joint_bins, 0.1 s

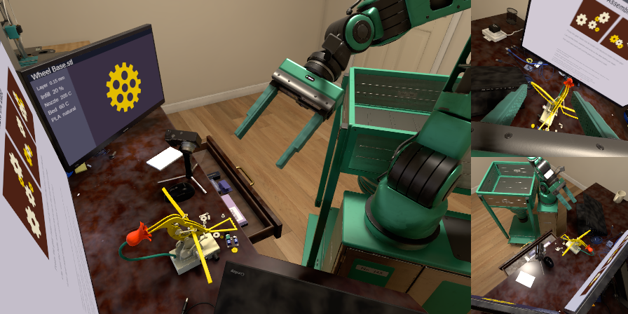R joints 34 -34 -39 140 -15 23 131, 448 -412 341, 68 -45 -58, -37 -89 25, 89. Camera 879 -319 651, -76 -25 -61, -31 95 -1

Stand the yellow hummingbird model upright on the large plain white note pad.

124 143 124 121 128 129 139 130
